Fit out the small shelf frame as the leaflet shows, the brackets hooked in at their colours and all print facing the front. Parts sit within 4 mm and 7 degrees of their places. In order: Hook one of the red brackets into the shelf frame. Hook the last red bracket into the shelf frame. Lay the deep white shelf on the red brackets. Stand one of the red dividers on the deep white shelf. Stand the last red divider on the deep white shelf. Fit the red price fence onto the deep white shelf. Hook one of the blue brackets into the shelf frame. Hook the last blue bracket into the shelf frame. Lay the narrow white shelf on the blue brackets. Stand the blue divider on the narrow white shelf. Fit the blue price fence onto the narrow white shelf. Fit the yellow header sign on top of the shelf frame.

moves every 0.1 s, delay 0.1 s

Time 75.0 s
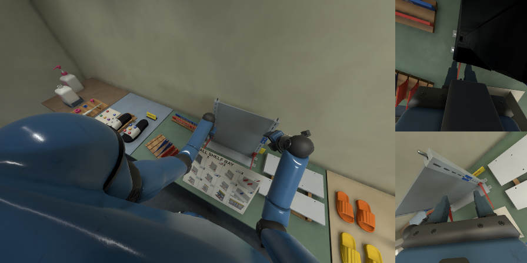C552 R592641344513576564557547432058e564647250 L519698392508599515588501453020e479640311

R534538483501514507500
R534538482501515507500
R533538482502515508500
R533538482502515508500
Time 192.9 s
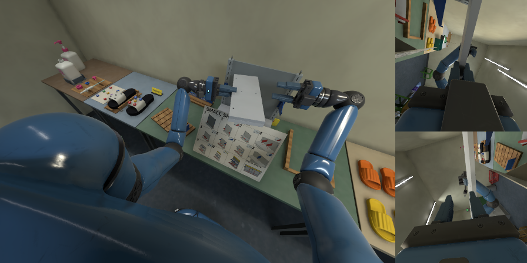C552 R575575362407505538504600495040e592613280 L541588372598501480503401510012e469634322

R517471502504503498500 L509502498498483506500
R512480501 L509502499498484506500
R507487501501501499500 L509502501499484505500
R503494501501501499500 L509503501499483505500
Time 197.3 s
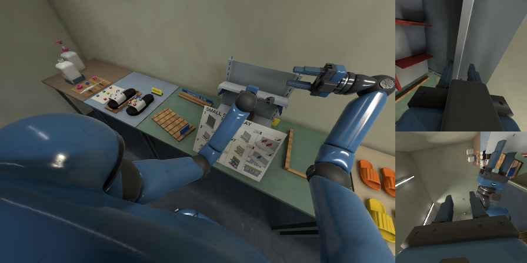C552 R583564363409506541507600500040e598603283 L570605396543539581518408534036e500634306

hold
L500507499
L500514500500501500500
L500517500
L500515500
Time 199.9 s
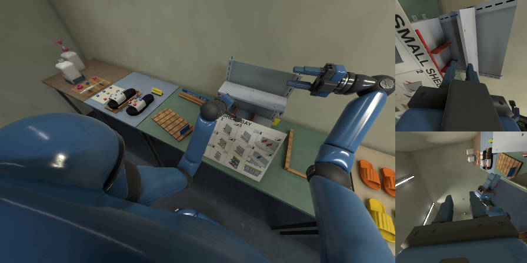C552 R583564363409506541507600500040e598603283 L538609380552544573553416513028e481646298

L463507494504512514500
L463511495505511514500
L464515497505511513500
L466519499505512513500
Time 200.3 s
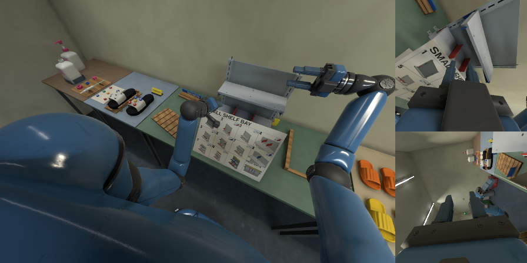C552 R583564363409506541507600500040e598603283 L522613377555550567570429496028e472648297

L467522501505512514500
L467524502505511514500
L468525503504511514500
L469527504504512514500
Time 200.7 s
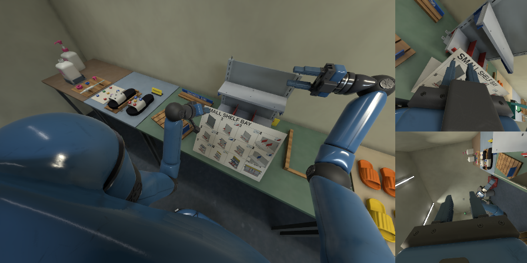C552 R583564363409506541507600500040e598603283 L507623378555557561581445478028e464651293

L470528506505512513500
L470529507505512513500
L471529508505511514500
L472531509505511514500
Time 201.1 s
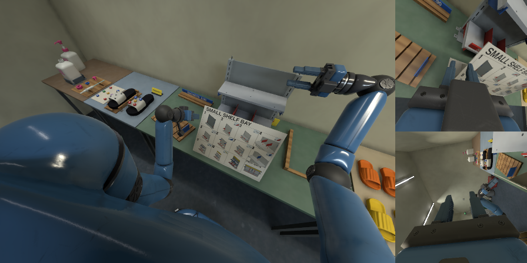C552 R583564363409506542507600500040e598603283 L494635380554564555584464459028e459652290

L473532509505512514500
L474531510505512513500
L474530510505511513500
L476527509504510512500
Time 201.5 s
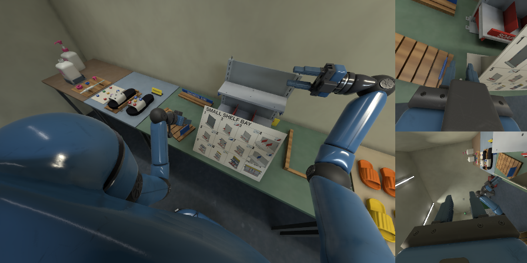C552 R583564363409507542507600500040e598603283 L482649385550570550580485442028e456652289

L481523508503509510500
L487516506503506507500
L491510503502503505500
hold
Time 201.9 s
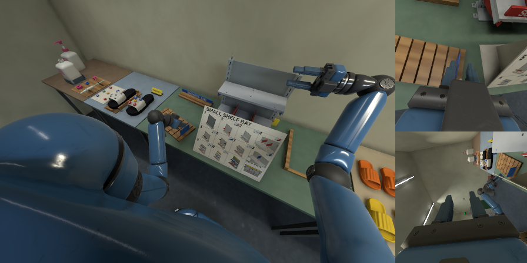C552 R583564363409507542507600500040e598603283 L475659388546574548574498433028e455652289

L499500500
L500500500500500500500
L500500500
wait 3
L503509502
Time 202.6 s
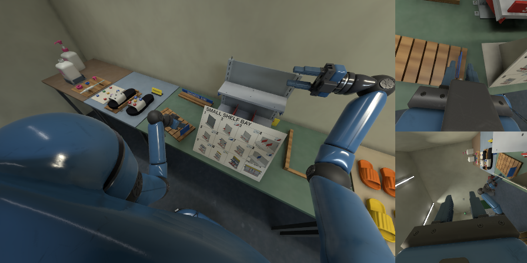C552 R583564363409506541507600500040e598603283 L474659388545575548573499432028e455652289

L505518505500500501500
L506523506
L506524506
L506523506
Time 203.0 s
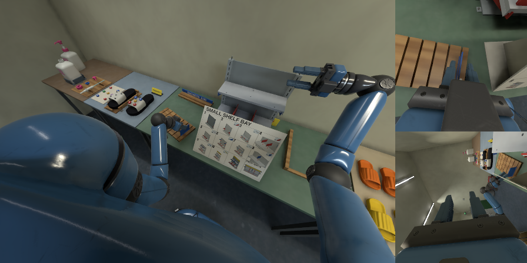C552 R583564363409507542507600500040e598603283 L476667390545575548573500432028e455652288

L505521505
L504517504
L503512503
L502506502
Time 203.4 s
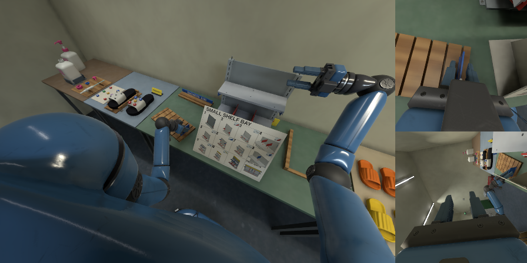C552 R583564363409507542507600500040e598603283 L478676392545575548573500432028e456653287

hold
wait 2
L500499499500500500472
hold
hold
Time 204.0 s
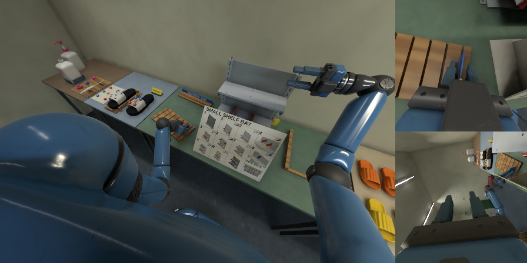C552 R583564363409506541507600500040e598603283 L479677393545575548573500432028e456653287

hold
hold
hold
hold
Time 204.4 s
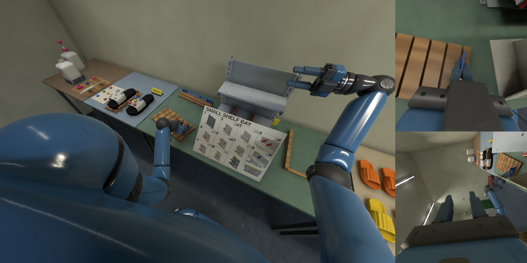C552 R583564363409506541507600500040e598603283 L479677393545575548573500432007e456653287

hold
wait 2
L499489500
L500477501
L504467502
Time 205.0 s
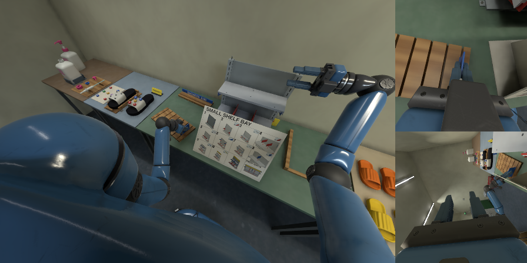C552 R583564363409507541507600500040e598603283 L479674393545575548573500432007e456652287

L508460503501500500500
L514455505501499500500
L520453507501498500500
L524453508501498500500
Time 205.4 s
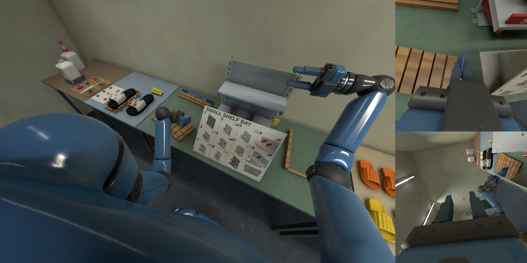C552 R583564363409506541507600500040e598603283 L485653395544575550575501434007e458650297

L525453508501498500500
L526453508501498500500
L527454508501498500500
L527454507501497499500
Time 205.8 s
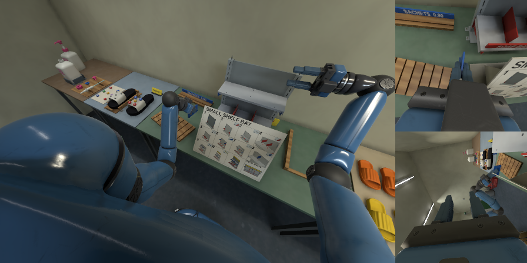C552 R583564363409506542507600500040e598603283 L494635398542574552577502436007e461645306

L527454507501497499500
L529455507501498500500
L532457506501498500500
L536461503501497499500
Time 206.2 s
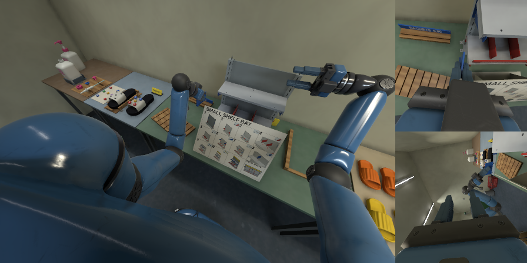C552 R583564363409507542507600500040e598603283 L507615401540573555579502439007e470636320

L540465501501497499500
L544472501500497499500
L548479501500497499500
L551485503500496500500
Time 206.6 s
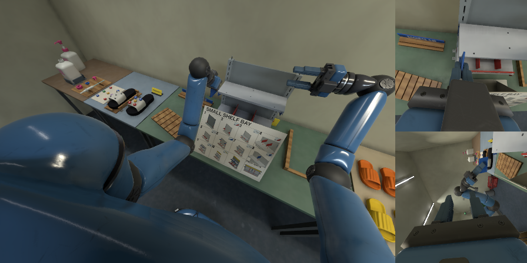C552 R583564363409506542507600500040e598603283 L525602402538573557582501443007e483626328

L552491504500496500500
L552495505500497499500
L552497505500497499500
L552500506499497500500
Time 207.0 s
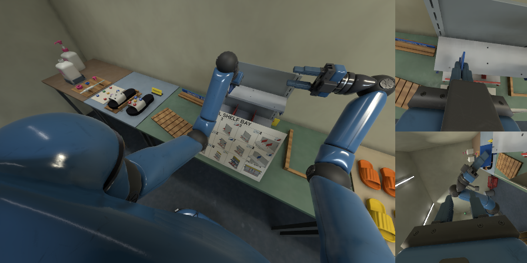C552 R583564363409506542507600500040e598603283 L548598405535573558585501447007e497617328

L551503506499497500500
L545506505500498499500
L537509503500498499500
L525508502
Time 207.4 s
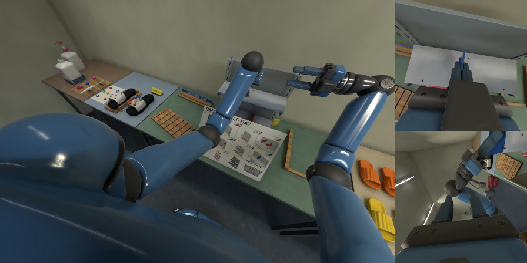C552 R583564363409506542507600500040e598603283 L569600407533574559587500451007e509608326

L514505502
L506503501
hold
L499500500500499500500
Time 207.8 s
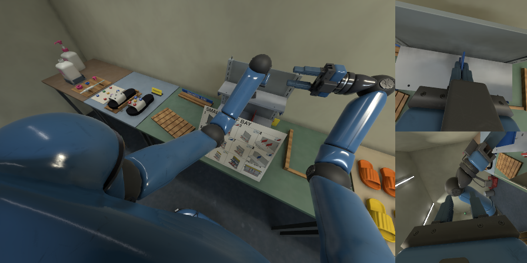C552 R583564363409506542507600500040e598603283 L576602407533574559587500451007e512606325

hold
hold
hold
hold
L501502502
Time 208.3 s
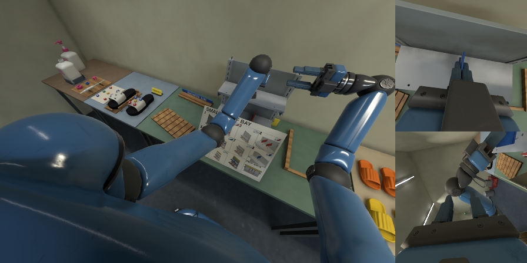C552 R583564363409506541507600500040e598603283 L576602407532574559588500452007e512606325

L502505504499499500500
L501507503
L500507501
L500508500
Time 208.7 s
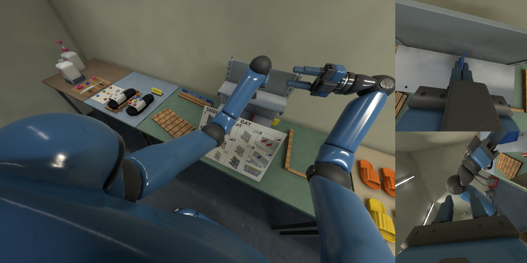C552 R583564363409506541507600500040e598603283 L576605409532574559588500453007e512605325

L500507500
L500506500
L500505500
hold
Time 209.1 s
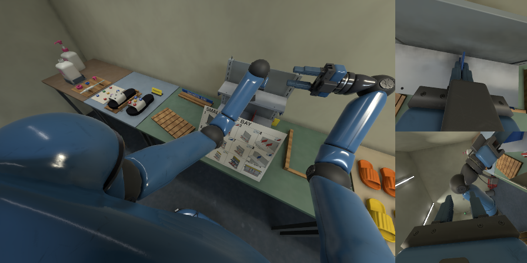C552 R583564363409506541507600500040e598603283 L576608409532574559588500453007e512607325

hold
hold
L499502499500500500513
hold
L500502500
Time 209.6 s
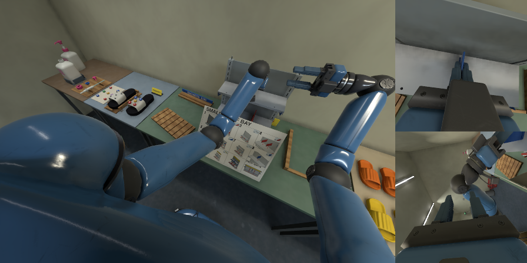C552 R583564363409506541507600500040e598603283 L576608409532574559588500453007e511608325

hold
hold
hold
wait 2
R498489497502500498500 L497489496500500500508
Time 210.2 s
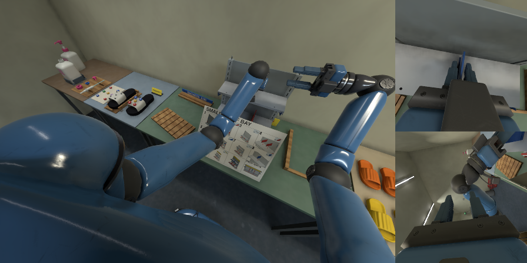C552 R583564363409506541507600500040e598603283 L576609409532574559588500453020e511607325

R497477494505500496500 L495478492
R495464491508500495500 L494470489
R494457489510500494500 L490469489500502501500
R494458490510500493500 L477476492500507501500
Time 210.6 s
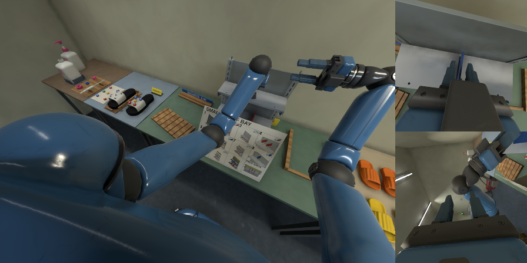C552 R582555361410508542512599507040e599599284 L574601406532574559588500453028e512606325

R495465492509500494500 L462487497500512502500
R495476495506500496500 L453501501499516502500
R496485498503500498500 L449511504499518502500
R498493499 L449516506499519503500
